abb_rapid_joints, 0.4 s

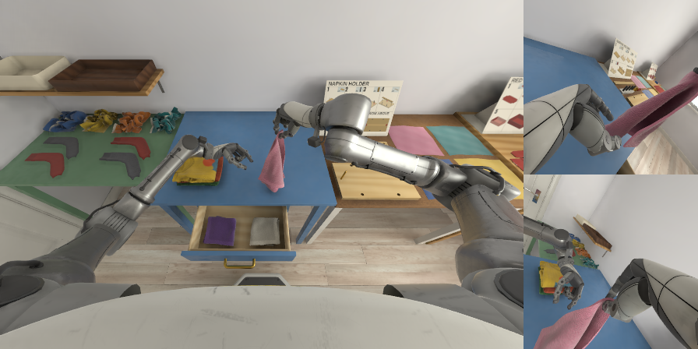R joints 44 51 -48 134 34 -58 42, 577 -57 1113, 26 26 -93, 66 65 37, 0, tips 17 42 133, 18 58 134, 7 48 68, -11 47 60. L joints 28 33 -27 95 93 -59 28, 592 62 939, -48 -79 -39, -88 45 18, 19, tips 15 -26 134, 17 -75 136, 7 -47 80, -11 -44 71. Torso joints 812. Base. Head 0 54. Camera 129 0 1500, 58 0 -81, 0 -100 0
T_ROB_R: MoveAbsJ [43.9,50.7,-48.2,134.2,34.3,-58.4,42.2], vmax, fine, tool0;
T_ROB_R: g_MoveTo 0.0;
T_ROB_R: Set_thumb [17.2,41.8,133.3];
T_ROB_R: Set_index [17.7,57.9,134.4];
T_ROB_R: Set_middle [7.0,48.5,68.1];
T_ROB_R: Set_ring [-10.9,47.0,60.1];
T_ROB_L: MoveAbsJ [27.6,32.7,-27.3,94.7,92.8,-58.8,28.1], vmax, fine, tool0;
T_ROB_L: g_MoveTo 18.7;
T_ROB_L: Set_thumb [14.6,-26.2,134.0];
T_ROB_L: Set_index [16.6,-75.1,135.6];
T_ROB_L: Set_middle [6.6,-47.1,80.2];
T_ROB_L: Set_ring [-10.7,-43.6,71.2];
Set_torso [811.7];
Set_base [0.0,0.0,0.0];
Set_head [0.1,54.0];

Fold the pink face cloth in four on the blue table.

T_ROB_R: MoveAbsJ [44.0,50.4,-48.3,133.9,34.2,-58.4,42.2], vmax, fine, tool0;
T_ROB_R: Set_thumb [17.9,54.9,128.5];
T_ROB_R: Set_index [19.6,44.4,128.7];
T_ROB_R: Set_middle [7.0,47.9,68.3];
T_ROB_R: Set_ring [-10.8,47.1,60.2];
T_ROB_L: MoveAbsJ [27.7,32.7,-27.2,94.3,92.9,-58.9,27.8], vmax, fine, tool0;
T_ROB_L: g_MoveTo 19.0;
T_ROB_L: Set_thumb [14.4,-26.1,134.0];
T_ROB_L: Set_index [16.5,-74.6,135.6];
T_ROB_L: Set_middle [6.5,-47.0,79.8];
T_ROB_L: Set_ring [-10.8,-43.9,70.6];
Set_base [0.1,0.0,0.0];
